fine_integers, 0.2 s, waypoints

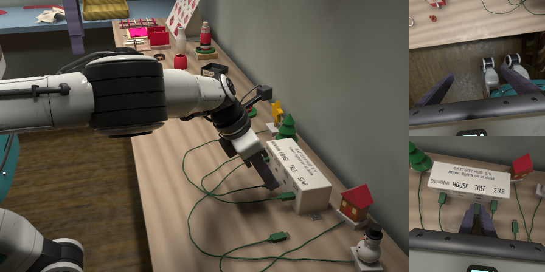R 651 -83 46, 50 -1 -87, -2 -100 0, 15. L 282 231 299, 0 0 -100, 0 -100 0, 128. Base. Camera 338 -700 568, 22 83 -51, 97 -26 0
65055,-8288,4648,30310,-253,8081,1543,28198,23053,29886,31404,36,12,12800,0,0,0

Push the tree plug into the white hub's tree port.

65193,-8286,4662,30301,-264,8085,0,28196,23051,29883,31403,36,8,12800,-7,-1,0
